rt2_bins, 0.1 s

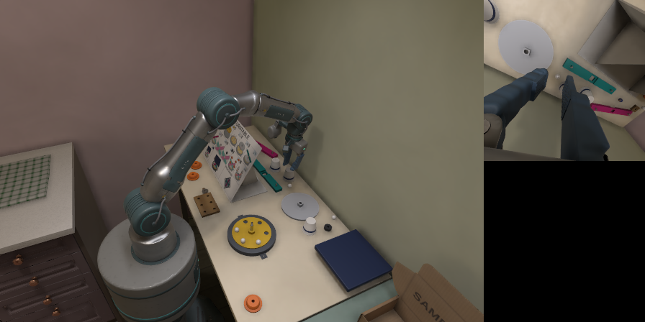R 595 283 189, -8 12 -99, -53 84 14, 30. Base. Camera 225 -744 1022, 13 78 -61, 99 -16 0

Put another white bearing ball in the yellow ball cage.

0 134 138 117 128 128 135 171 128 128 128
